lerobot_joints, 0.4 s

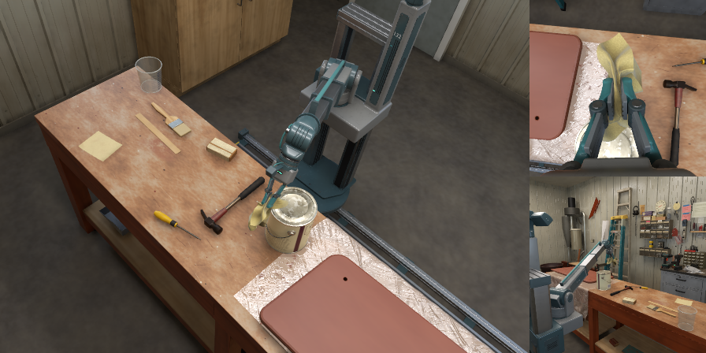R joints -23 113 192 192 -9 -79 -165, 894 321 1224, 57 8 -82, 13 -99 0, 7. Torso joints 591. Base. Camera 1581 803 2383, -50 -37 -78, -68 72 9
{"j1.pos": -23.0, "j2.pos": 113.0, "j3.pos": 191.8, "j4.pos": 191.8, "j5.pos": -8.7, "j6.pos": -79.2, "j7.pos": -165.4, "grip.pos": 7, "t1.pos": 590.9, "forward.pos": 0.0, "left.pos": 0.0, "turn_left.pos": 0.0}

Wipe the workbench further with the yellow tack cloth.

{"j1.pos": -15.7, "j2.pos": 113.3, "j3.pos": 179.0, "j4.pos": 179.0, "j5.pos": -8.9, "j6.pos": -80.0, "j7.pos": -165.0, "grip.pos": 6, "t1.pos": 590.9, "forward.pos": 0.0, "left.pos": -0.1, "turn_left.pos": 0.0}
